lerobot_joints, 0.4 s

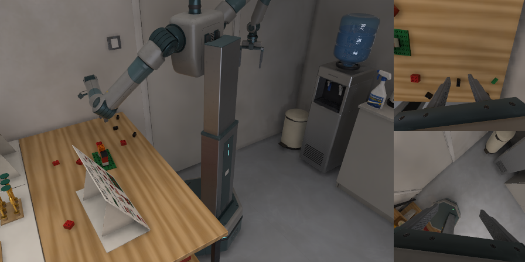R joints 35 145 -119 141 66 -18 73, -42 -538 326, 0 0 -100, -95 -31 0, 128. L joints 32 34 -40 91 -128 94 109, 569 269 103, -4 -11 -99, 97 -26 -1, 54. Torso joints 931. Base. Camera -821 1315 1030, 46 -71 -53, -84 -55 0
{"right_j1.pos": 35.3, "right_j2.pos": 144.8, "right_j3.pos": -118.8, "right_j4.pos": 141.5, "right_j5.pos": 66.1, "right_j6.pos": -17.5, "right_j7.pos": 72.8, "right_grip.pos": 100, "left_j1.pos": 31.7, "left_j2.pos": 34.3, "left_j3.pos": -40.1, "left_j4.pos": 90.9, "left_j5.pos": -128.0, "left_j6.pos": 94.4, "left_j7.pos": 108.8, "left_grip.pos": 42, "t1.pos": 930.9, "forward.pos": 0.0, "left.pos": 0.0, "turn_left.pos": 0.0}

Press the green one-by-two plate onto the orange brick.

{"right_j1.pos": 35.2, "right_j2.pos": 144.8, "right_j3.pos": -118.9, "right_j4.pos": 141.4, "right_j5.pos": 66.2, "right_j6.pos": -17.4, "right_j7.pos": 72.7, "right_grip.pos": 100, "left_j1.pos": 34.4, "left_j2.pos": 20.1, "left_j3.pos": -36.1, "left_j4.pos": 75.0, "left_j5.pos": -139.5, "left_j6.pos": 88.0, "left_j7.pos": 137.2, "left_grip.pos": 42, "t1.pos": 930.9, "forward.pos": -0.1, "left.pos": 0.1, "turn_left.pos": 0.0}
